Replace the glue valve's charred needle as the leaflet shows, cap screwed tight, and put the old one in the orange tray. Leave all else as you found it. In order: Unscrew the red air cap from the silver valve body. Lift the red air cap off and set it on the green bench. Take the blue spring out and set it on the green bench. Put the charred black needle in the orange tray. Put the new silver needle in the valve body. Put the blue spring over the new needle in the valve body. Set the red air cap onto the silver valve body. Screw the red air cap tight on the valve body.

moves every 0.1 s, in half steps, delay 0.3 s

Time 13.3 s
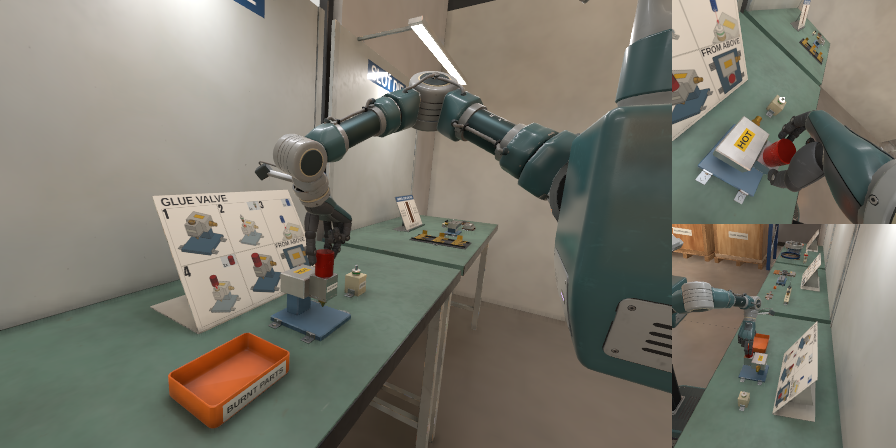C510 R496547407500600500551500586049t515514625i524578625m506578625r490540566l478539559e549464419

Rt500512500i500501500m500502499
Rt500505499i499496499m500494498r500500499
Rt501517494i498488496m500484496r500500497l501500498
Rt502521492i498481495m500479495
Rt502525491i498481495m500480494r500500497l501500497
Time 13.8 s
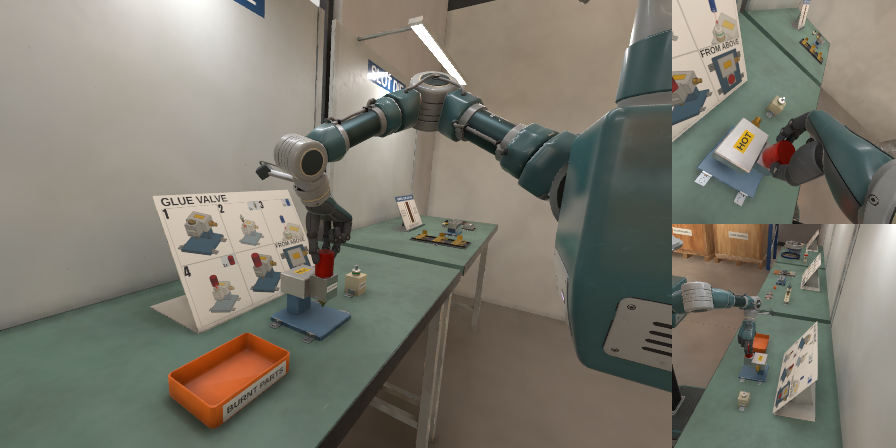C510 R496547407500600500551500586034t515525625i525571626m506576625r490540566l478539559e549464419

Rt503529489i497482495m499480493r500500497
Rt503533486i497482494m499479492r500500497l501500497
Rr500500497
Rt503532487r500500497l500500498
R500498493500500500500l500500498
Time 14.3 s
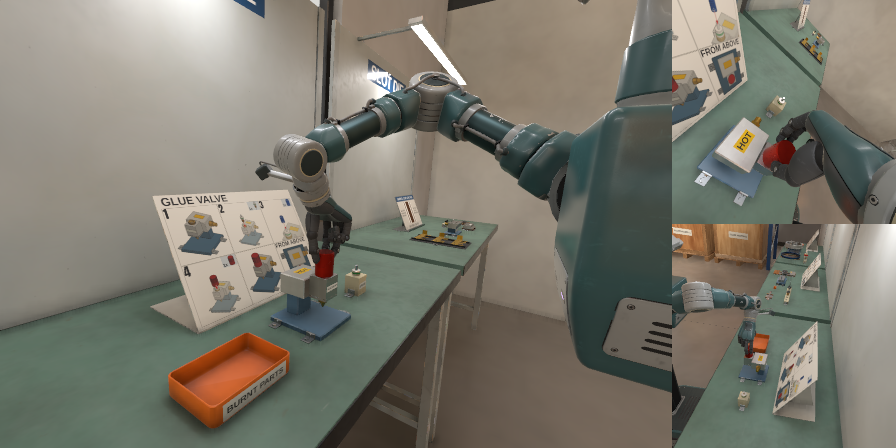C510 R496547407500600500551500586030t516526624i525569625m506573626r490540563l479539557e549464419

Rt501517495i498491498m500489497r500500499l500500499
Rt500500499i499500500m500499500r500500501l500500501
Rt500499500i500501500m500501500
Rt500498500i500501500m500501500
Rt500498500i500501499m500501499
Rt500497500i500501500m500501500l501500500
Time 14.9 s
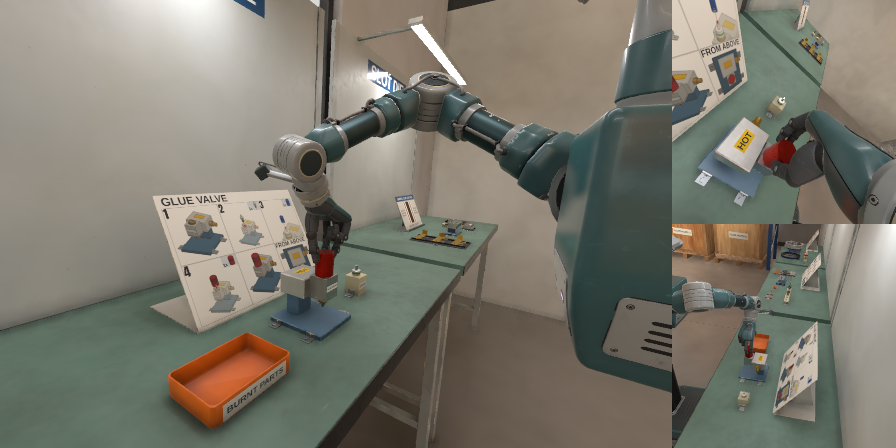C510 R496547407500600500551500586031t516527624i525570626m505575626r491540559l479539554e549464418

Rt500490500i499507499m500507499r500500502l500500502
Rt500490501i499509500m501508500
Ri498509499m501507499
Rt499496500i499503500m501501500r500500502l500500502
R504504499i500499500m500496500
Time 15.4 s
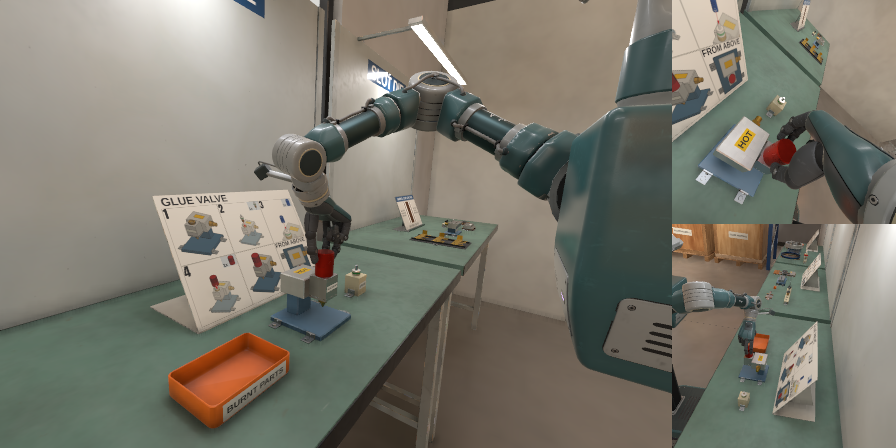C510 R495547406500600500551500586040t516522624i525575625m505579626r491540561l479539555e549464418

R508510502m500495500r500500502l500500502
R508512502t500507500i500495500m500496500r499501503l500500502
Rt500512500i500490500m500492500
Ri500488500m500488500
Rt500510500i500489500m500488500
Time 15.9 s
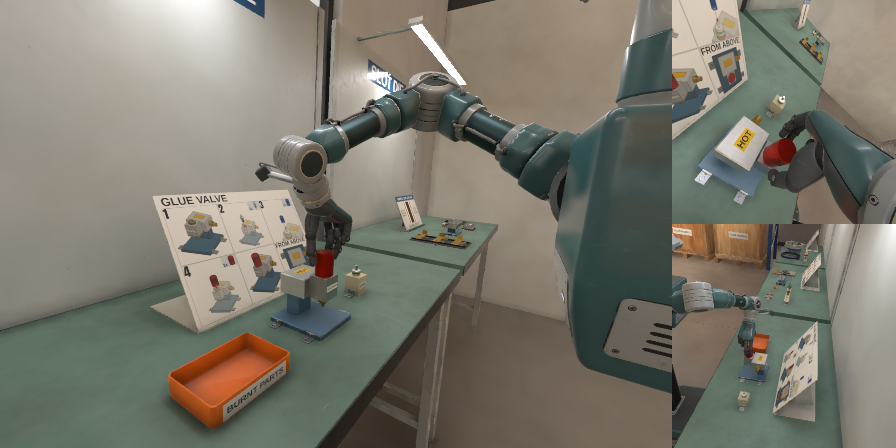C510 R496548407500600500551500586053t515514624i524581625m506582625r491540564l478539558e549465419

Rt500497500i500492500m500488500
Rt500506499i499497500m500498499r500500499
R502500496t502521494i498492497m500493496r500500497l501500498
Rt503536488i498487496m499488494
Rt504537486i498484495m499485494r500500497l501501497
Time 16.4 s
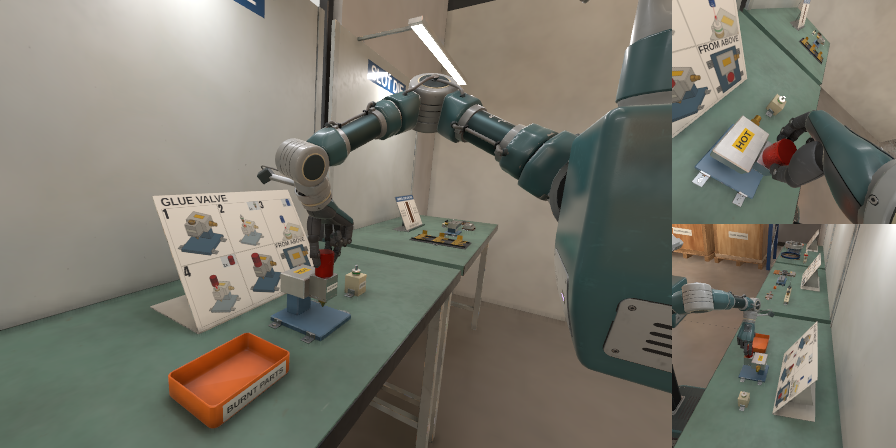C510 R497548407500600500551500586034t515522625i524571626m506571626r490540566l478539560e549465419

Ri498481495m499483494r500500497
Rm500482494l501500498
Rt502535487r500500497l500500498
Rt502535486l500500498
R501498497500498500500
R501498497500486500500r500501497l500501498
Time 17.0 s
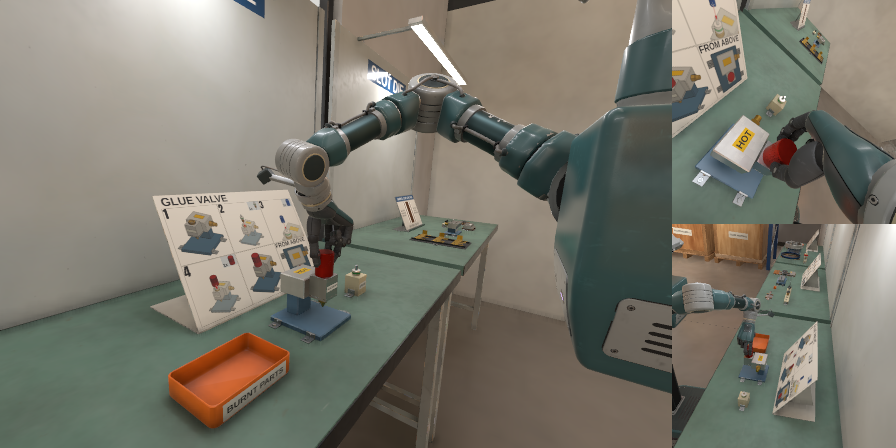C510 R497549407500600500551500586031t516524624i524570625m506571625r490540562l479540556e549465419

R501498497500472500500e511492502
R501498497500458500500
R501498497501446502500t500535486r500501498l500501498
R500498500501432502500
R497498499501418502500t495535486m501485494e549490527
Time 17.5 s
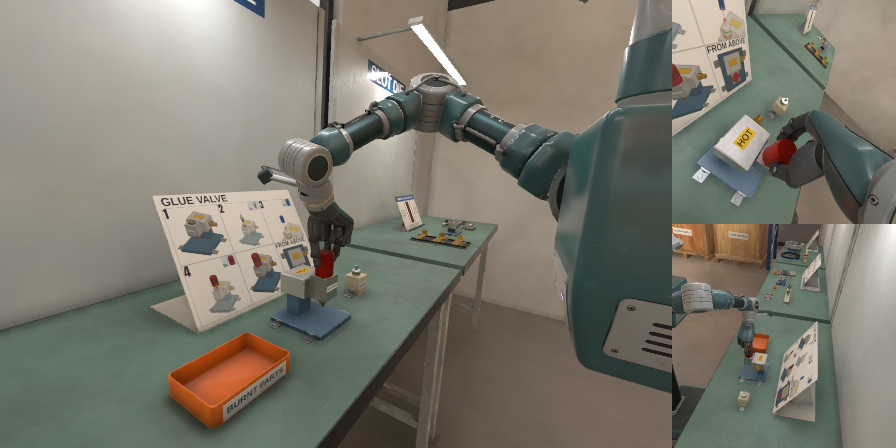C510 R497549407500600500544500590031t518524624i524570625m506570625r490541558l478541553e550464420

R497498499500400500500t493535486i498481494r500501499
R497498499500384500500e594526565
R498498501501378502500
R501498502499380503500e618564573
R501498502501388502500i497485495
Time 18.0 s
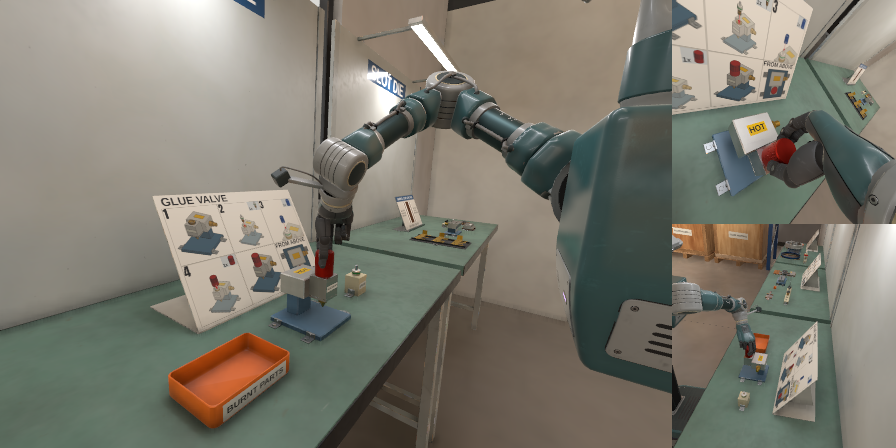C510 R497549407501600500483500599031t519524624i524570625m505570625r490542556l478542551e561462425

R501498502501394502500
R499498503501402502500
R499498503499414503500
R498498504499422503500
R497496502498424501500e523538513
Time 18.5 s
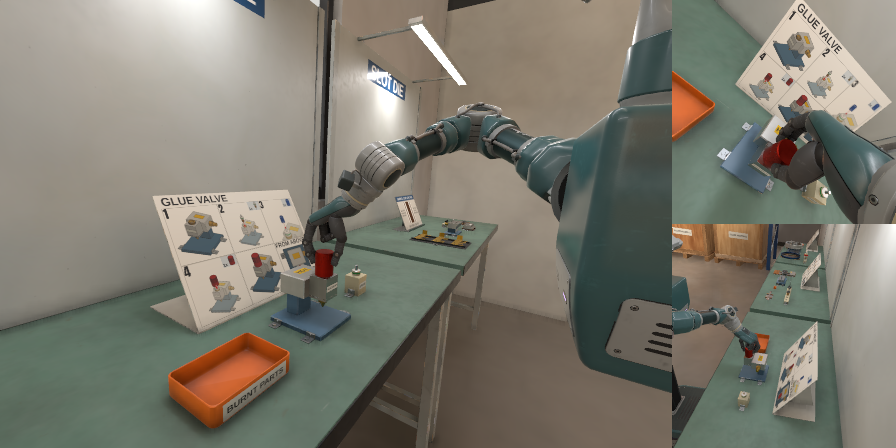C510 R497549406501600500408501539031t514524624i525568625m507571625r490542556l478542551e586474440

R497496502500426500500e515562519
R497496502499426503500t503536486i496484495m499483493e503580519
R497496502499424503500e490572514
R497496502498416501500
R497496502500408500500
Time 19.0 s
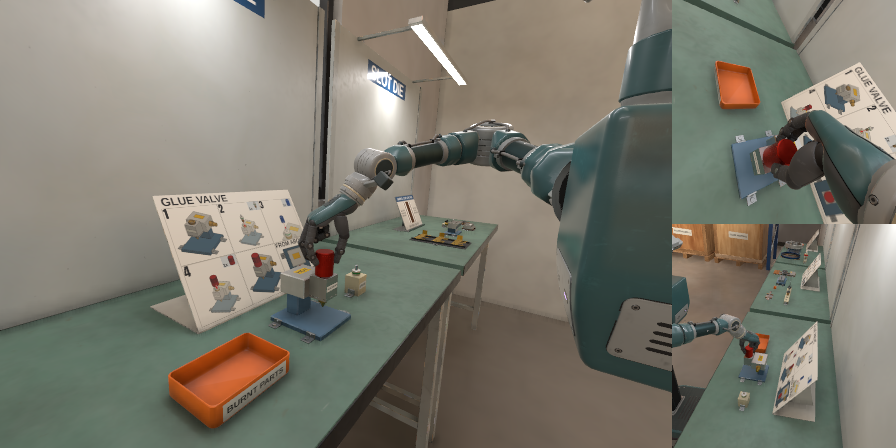C510 R497549407501600500404501471031t514524624i525569625m507571625r490542556l478542551e595484444

R497496499500398500500
R497496499498388501500
R497496499497380499500e397512479
R496496498500378500500
R498496497500376500500t500534487i497481495
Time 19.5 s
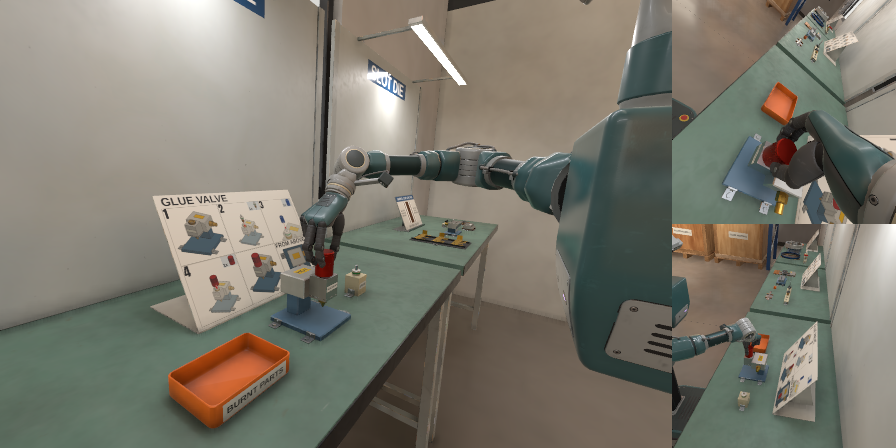C510 R497549407500600501450501414031t516524624i525570625m505571625r490542556l478542551e586496446

R498496497500376500500e398502458
R497496495499376498500e406484452
R498496494502376499500e417448447
R498496494502386499500e437430448
R500496493502408499500e456430455
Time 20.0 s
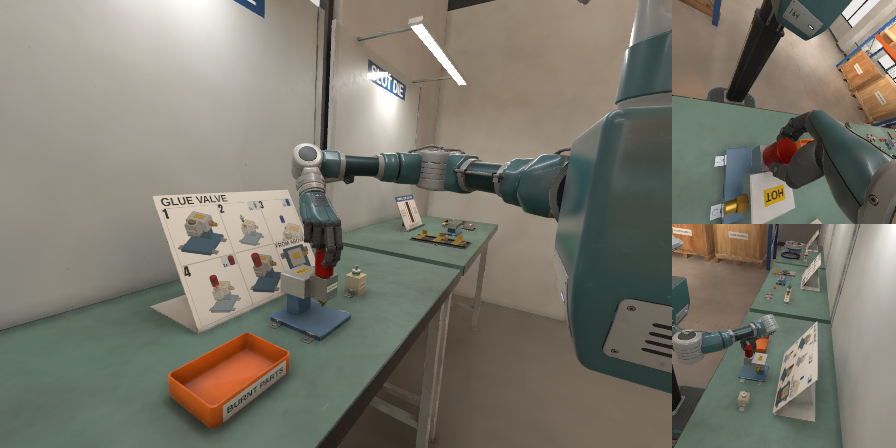C510 R497549407499600500550500413031t516525624i525570625m505571625r490542556l478542551e561499439

R501496494499438498500
R501496494499468498500e487480484
hold
hold
hold
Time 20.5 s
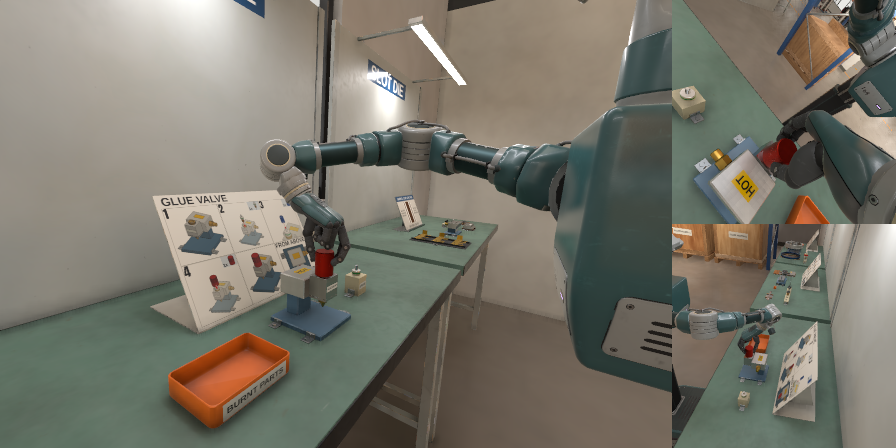C510 R497548407500600500598500481031t516525624i525570625m505571625r490542556l478542551e548486428

Rt499520494i498489497m501490497
Rt500502500i500499500m500499500
Rt500499500i500501500m500501500
Rt500499500i500502500m500502500
Rt499499500i500502500m500502500
Rt499499500i500502500m500503500
Rt499493500i499506500m500506500r500498502l500499501
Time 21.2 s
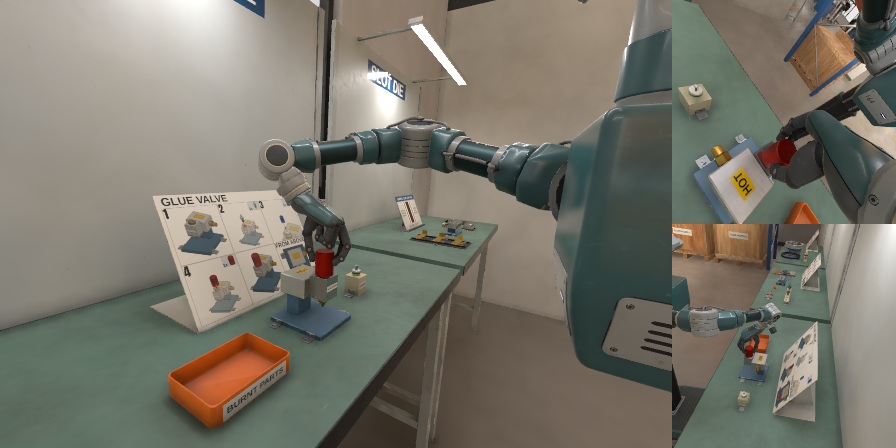C510 R497548407500600500599500485035t516522625i525571626m505572625r490542556l478542551e547485428

Rt500495500i499505500m500504500r500498506l501498505
Ri499502500m501501500r500500505l500499503
Rr500499504l501499505
R501500497502512499500t500497500i500503500m501503500r500500502l501499504
R501498497502534499500r500500502l501499504
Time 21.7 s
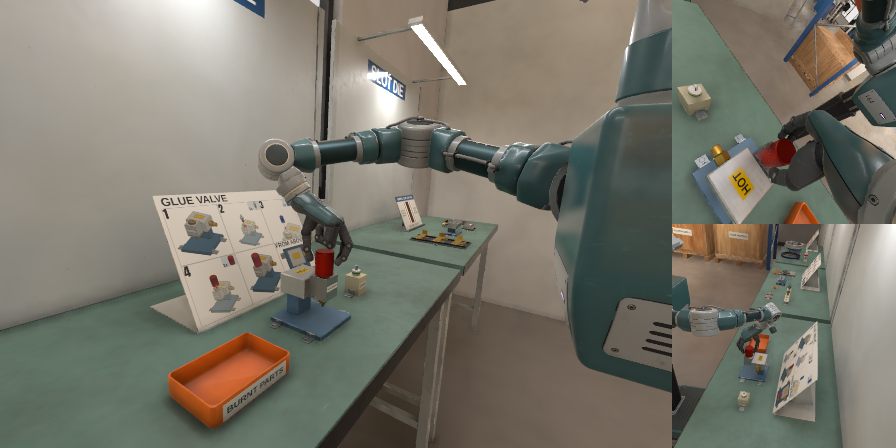C510 R497548407500600499599500485046t515516625i524578626m506578625r490540559l478540554e547485427

R502498499501564502500m500503500r500500502
R502498499501594502500r500500502e540504528
R503500498500614500500r500500502l500500501
R502498496500620500500r500500502e573498541
R502498496498622501500
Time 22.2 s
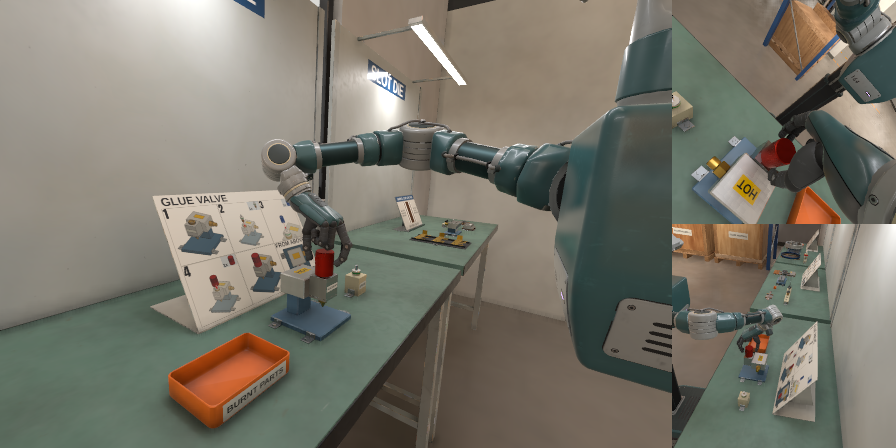C510 R497548407500600500590500456052t515514625i524580626m507580625r490541564l479539559e549486429

R501496497498622501500
R501498497498624501500
R501498497500624500500
R501498497501620502500
R499498496499610503500e584472507
